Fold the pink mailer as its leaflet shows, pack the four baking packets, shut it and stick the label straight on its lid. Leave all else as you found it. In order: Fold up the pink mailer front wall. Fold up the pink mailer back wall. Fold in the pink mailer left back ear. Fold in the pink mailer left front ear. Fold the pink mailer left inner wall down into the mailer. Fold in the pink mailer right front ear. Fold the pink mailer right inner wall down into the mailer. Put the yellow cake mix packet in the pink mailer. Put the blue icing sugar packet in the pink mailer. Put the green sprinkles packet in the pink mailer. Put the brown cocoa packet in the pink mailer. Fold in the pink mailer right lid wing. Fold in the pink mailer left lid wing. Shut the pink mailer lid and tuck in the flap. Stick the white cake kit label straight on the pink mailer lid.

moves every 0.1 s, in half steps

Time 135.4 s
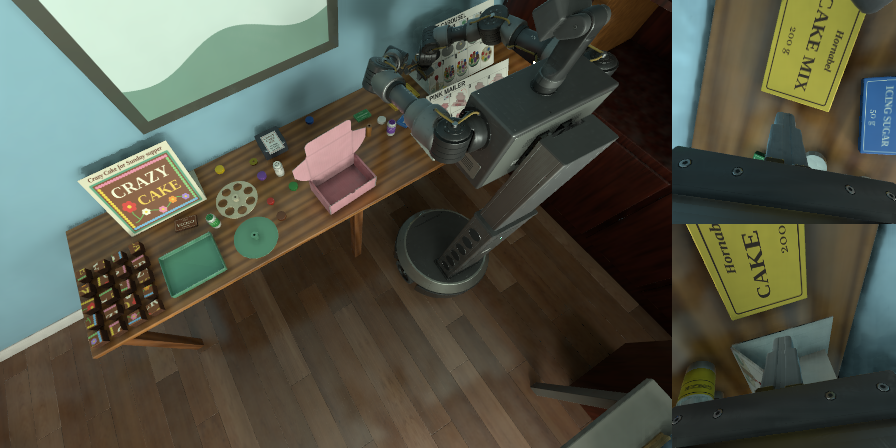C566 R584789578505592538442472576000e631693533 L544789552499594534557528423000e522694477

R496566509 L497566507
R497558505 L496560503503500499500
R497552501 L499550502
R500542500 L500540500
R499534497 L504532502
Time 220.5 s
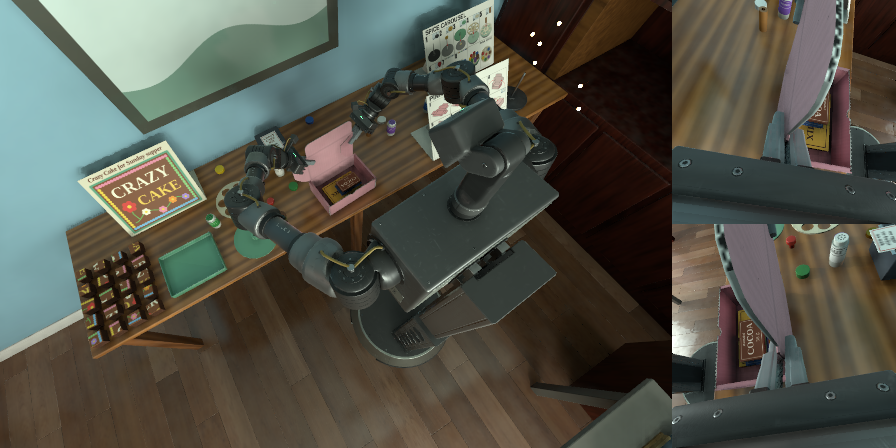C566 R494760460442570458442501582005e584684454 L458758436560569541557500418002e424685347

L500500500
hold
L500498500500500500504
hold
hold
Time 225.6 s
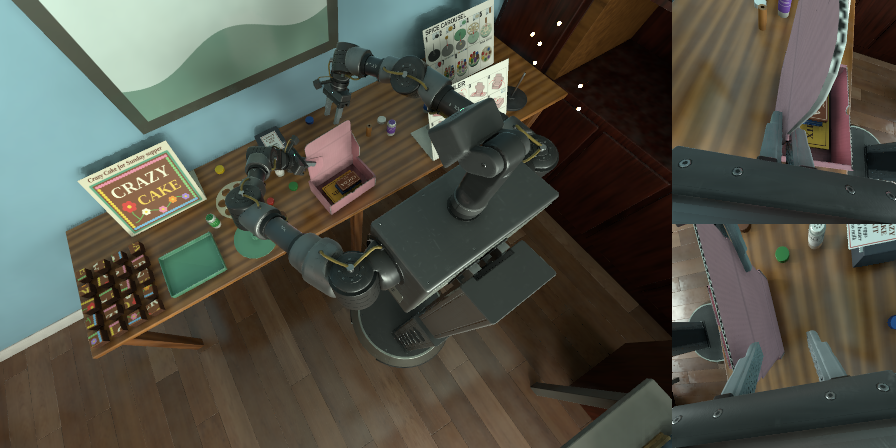C566 R476733466475594475443506582053e539660432 L458759435560569541556500417006e424686347

R446498440
R461500443
R487502451
R509504458
R524508463497500498500
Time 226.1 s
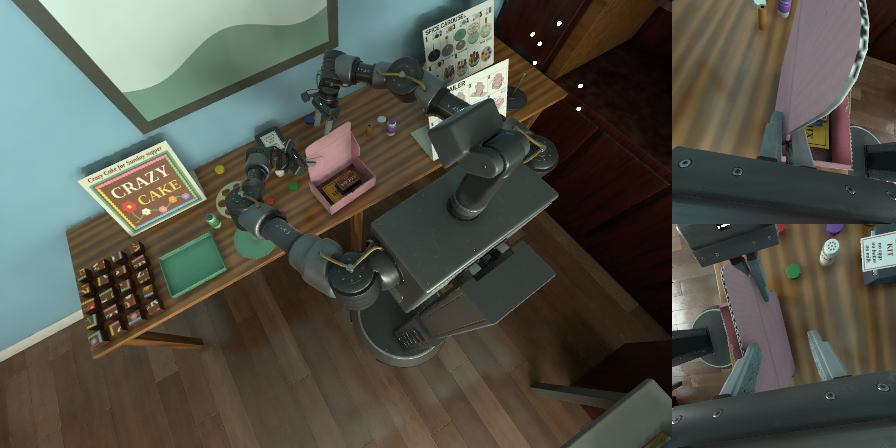C566 R469734453475594476443506582055e538658430 L458759435560569541556500417006e424686347

R528518461492500494500
R528532461482500488503
R526546462475498483500
R519556467476498482500
R516558472480500484496
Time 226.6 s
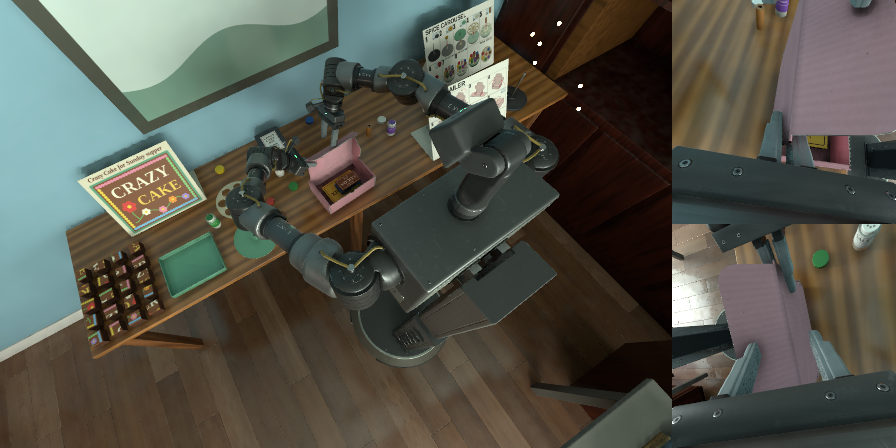C566 R475741445484592463444522580058e536662429 L459759435560569540555501417006e424686347

R516560477483500489500
R513556480487500491500
R509540487
hold
hold
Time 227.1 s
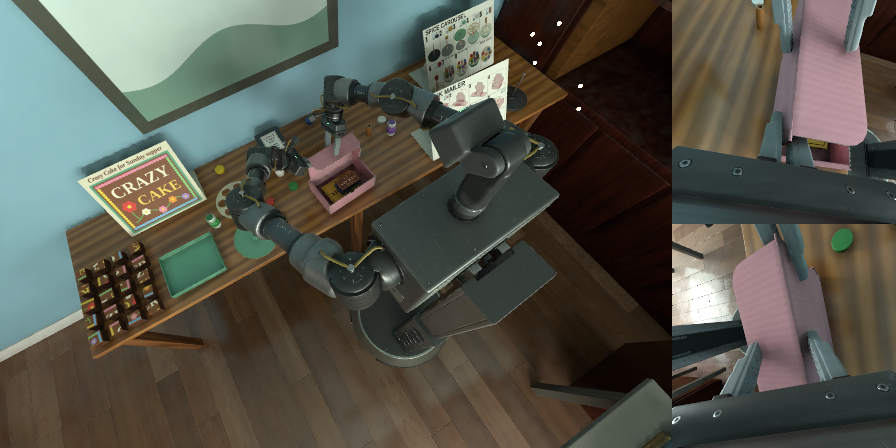C566 R477750442489589456446532578054e533671426 L459759435560569540555501417006e424686347

hold
hold
hold
hold
L496498499498496499514
L496496495498494499531
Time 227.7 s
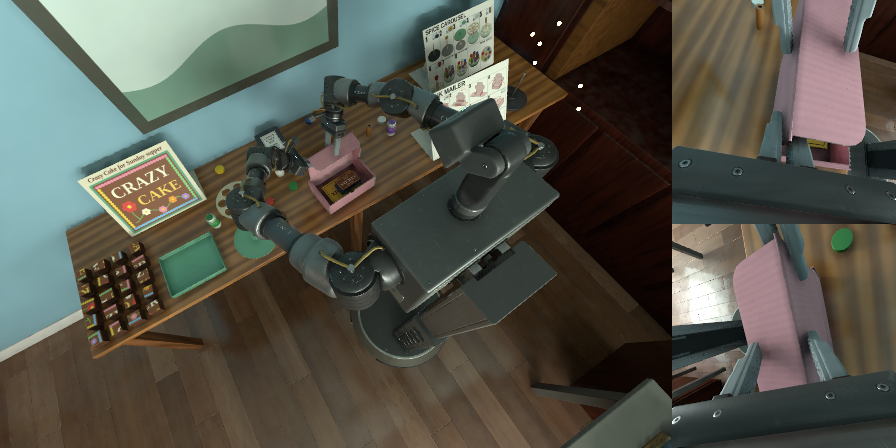C566 R477750441489589456446532578054e533671426 L459759435560569540555501417006e424686347

L497496491
L493490486500496500528
L477468477
R500506500502500501497 L456446468
R506514492507500504500 L448440466
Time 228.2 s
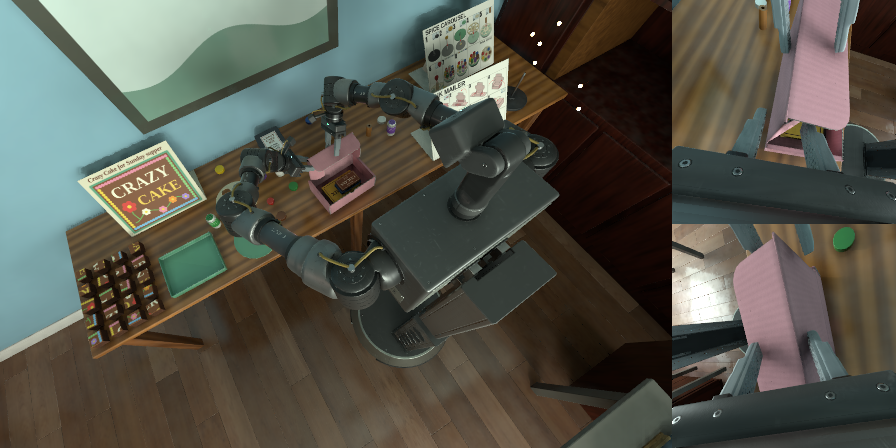C566 R477751441490589456446533578054e533671426 L454753430559569542557501418041e418683341

R512520482512500508500e558488558 L456450466
R516518477517498511500e585490578 L463456468
R517520478520498516497e601506582 L465458459498500499503
R523526472525498519500e604524575 L464460435
R526534465530500523500 L465468412
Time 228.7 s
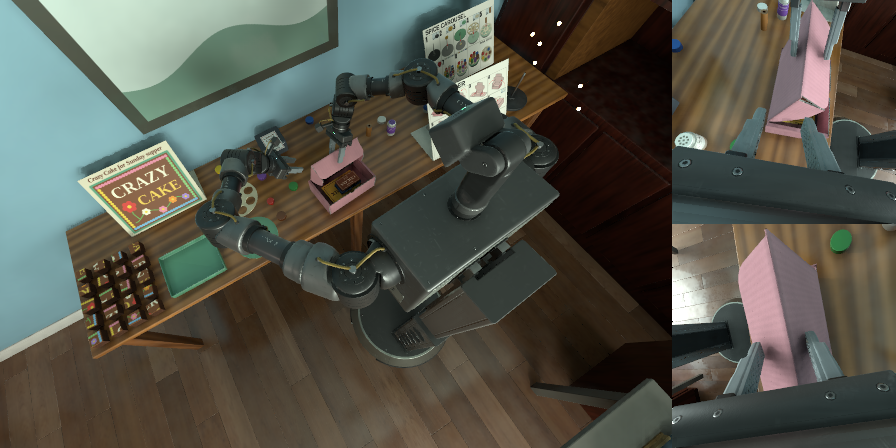C566 R481755436481593468443515580050e552671442 L444742420559570541557500418044e411675329

R528540458532500524500 L477476398496498502500
R529548457530500523500 L495488403489492505500
R526554462529500522500 L515500416480484508500e480480433
R523556470525500519503 L530512434474478514500
R518556476523500516500 L540516440470478516500
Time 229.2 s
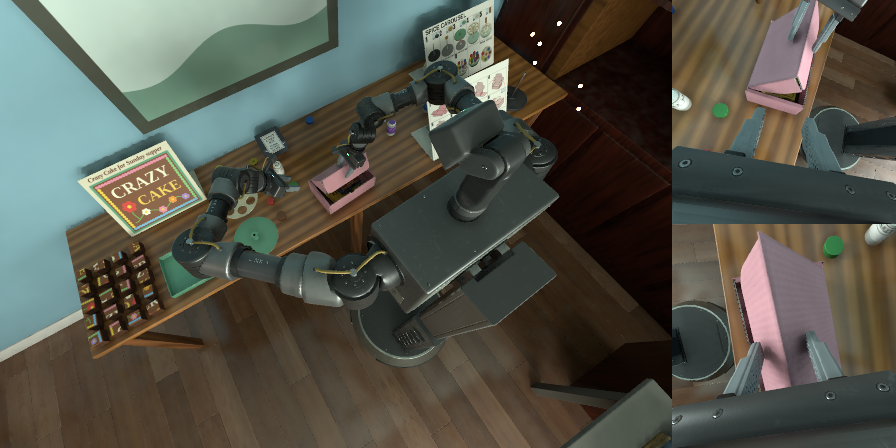C566 R488765426463593493443483580050e568681450 L445740397550577539566495425044e404671310

R517552482520500513500 L545518441470478516500
R513552484520500513497 L546518439470476516500
R511548488520500513500 L547518437471476514500
R509544489520500513500e514538493 L548518439471476514500
R508536491518500512515 L549518437470476516500
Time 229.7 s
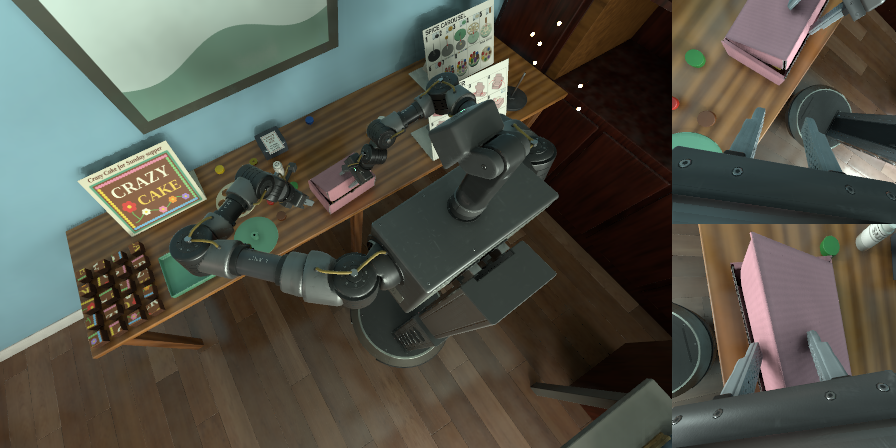C566 R490775422451587509446462575054e573691449 L456744382533591527580488442044e404669312

R510528492512500508506 L548516439470476516500
R510524492507500504513 L539514449475480512500
R507520493 L522506471486490507500
R508522488502500501510
R509528487497500498500
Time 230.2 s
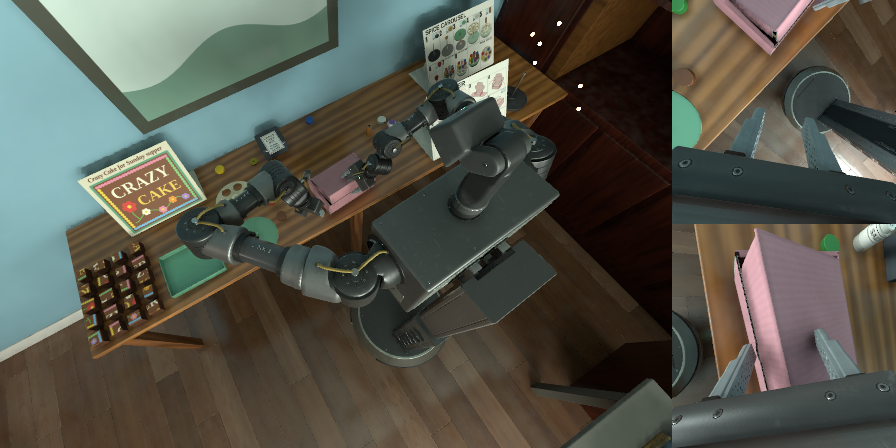C566 R492780421447583515449454573070e575696448 L464746373522596515588487455044e407667320

R510534485496500495500
R511534488494500494500
R511532488495500497500
R507526493 L500500500
R504520493498500499500
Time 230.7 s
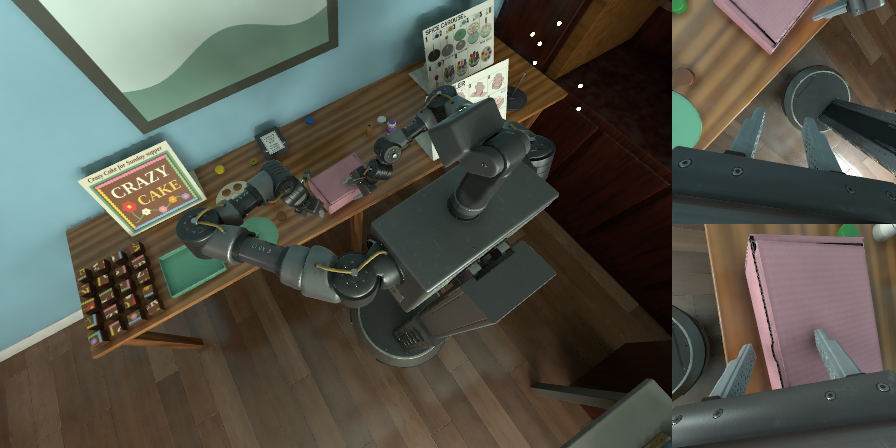C566 R494787418449585512448458574070e576701446 L464747373522596515588487455044e407667320

hold
hold
hold
R499500502500500500503
hold
L503500499
